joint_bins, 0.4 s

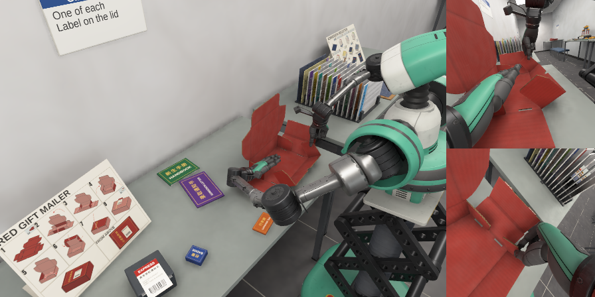R joints 101 39 -111 120 69 -92 154, 411 -124 88, -1 23 -97, 34 -91 -22, 0, tips 16 39 124, 17 52 125, 6 43 70, -10 40 62, -21 40 56. L joints 56 49 -72 74 142 -68 -71, 435 133 35, -41 -50 -76, -31 86 -40, 28, tips 56 -104 74, 26 -141 100, 5 -153 102, -18 -145 97, -40 -123 86. Torso joints 252. Base. Camera -135 970 930, 58 -56 -59, -72 -69 -6

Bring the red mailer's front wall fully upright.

124 117 127 101 127 137 114 0 128 128 128 128 128 128 128 128 125 128 128 127 128 129 126 129 129 128 129 128 128 129 74 128 128 128 128 128 128 128 128 128 128 128 128 127 128 127 128 128 128 128
